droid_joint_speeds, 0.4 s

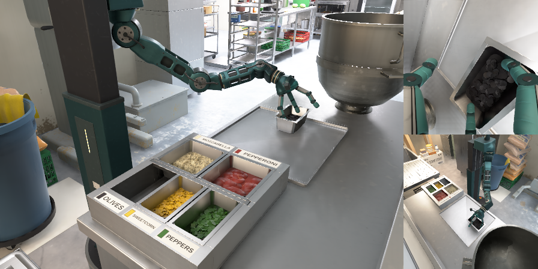R joints 48 48 58 -56 -52 -124, 442 -589 940, 0 -58 -82, 1 82 -58, 134, tips 0 -78 153, 64 37 154, -64 37 154. Torso joints 618. Base. Camera -736 -982 1446, 71 54 -46, 60 -80 -1

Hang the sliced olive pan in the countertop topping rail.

[0.00, 0.01, -0.07, -0.04, 0.03, 0.06, 0.00, 0.000, -0.008, -0.003, 0.023, 0.013, -0.010, -0.024, 0.014, -0.010, -0.001, 0.000, 0.000, 0.000]
